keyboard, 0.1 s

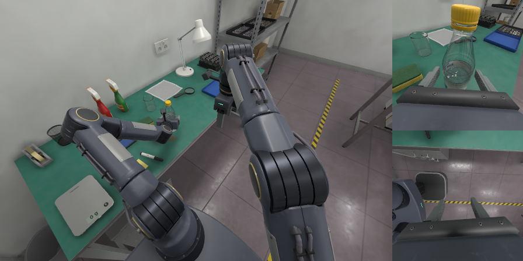R 104 408 414, 0 100 0, 52 0 85, 64. L -150 645 660, 1 41 91, 100 0 -1, 86. Camera 744, 0 76 66, 100 0 0

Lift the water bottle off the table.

L> r1 w2
